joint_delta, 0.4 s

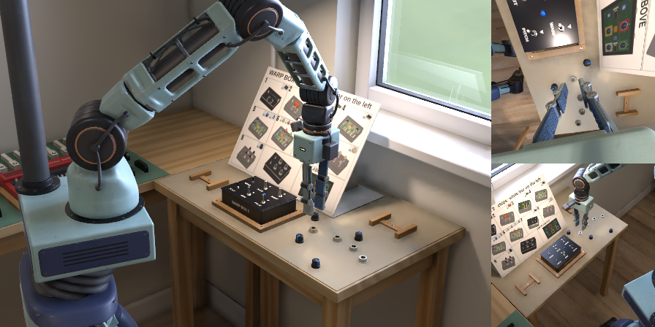R joints 16 47 37 100 -38 45 -74, 529 99 877, 0 1 -100, 91 40 1, 29. Torso joints 383. Base. Camera -163 -1256 1650, 33 85 -41, 93 -36 0

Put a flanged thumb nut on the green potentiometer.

R480542467497472458517500 B500500500
